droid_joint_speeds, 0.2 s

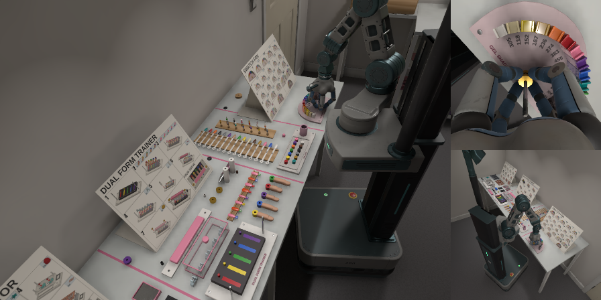R joints 128 -88 17 141 0 21 57, 153 -290 811, 0 0 -100, -10 -99 0, 20, tips 0 -20 156, 19 0 158, 0 19 158, -20 0 157. Torso joints 575. Base. Camera 405 1003 1721, 15 -72 -68, -99 -11 -10

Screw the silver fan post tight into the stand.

[-0.11, 0.11, -0.04, 0.09, 0.00, -0.05, 1.95, 0.97, 0.000, 0.000, 0.000, 0.000, 0.000, 0.000, 0.000, 0.000, 0.000, 0.000, 0.000, 0.000, 0.001, 0.000, 0.000, 0.00]
